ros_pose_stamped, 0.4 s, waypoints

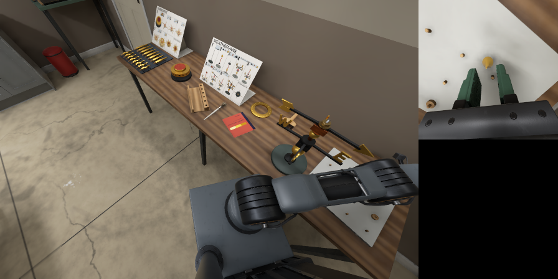R 54 -640 95, 33 -10 -94, -29 -96 0, 28. Base. Camera 7 151 786, 52 -12 -84, -22 -98 0
pose: {position: {x: 0.0541, y: -0.6402, z: 0.0952}, orientation: {x: 0.974, y: -0.146, z: 0.171, w: 0.027}}
gripper: {position: 0.0276}
base: {forward: 0.0000, left: 0.0000, turn_left: 0.000}

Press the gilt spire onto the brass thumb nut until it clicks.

pose: {position: {x: 0.0540, y: -0.6371, z: 0.0447}, orientation: {x: 0.974, y: -0.146, z: 0.171, w: 0.027}}
